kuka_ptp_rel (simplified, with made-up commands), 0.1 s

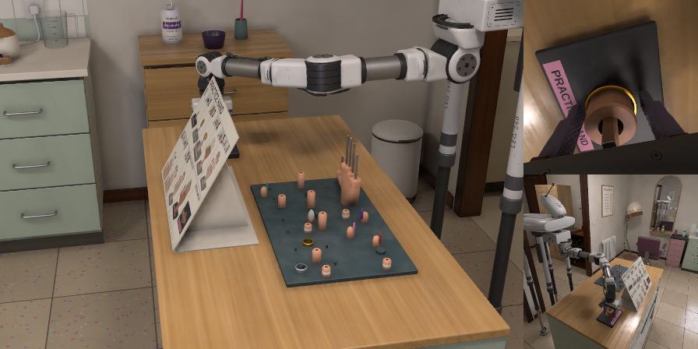R joints -2 90 97 61 -93 -84 40, 811 -315 32, 0 1 -100, -99 17 0, 69. Torso joints 668. Base. Camera 1308 1527 825, -30 -85 -43, -94 33 0

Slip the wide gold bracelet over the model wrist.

PTP_REL {A1 -0.02, A2 0.44, A3 0.21, A4 0.09, A5 -0.48, A6 -0.02, A7 -0.02}
